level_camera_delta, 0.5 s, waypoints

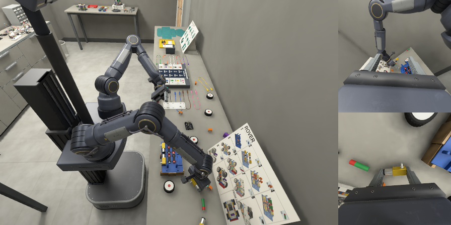R 175 835 303, 0 100 0, -51 0 86, 62. L -25 589 644, 6 0 -100, -71 71 -4, 80. Base. Camera 853, 3 71 70, 100 -4 0

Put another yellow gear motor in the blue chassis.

R499478501500498500490 L497509512500500510497 B500500500
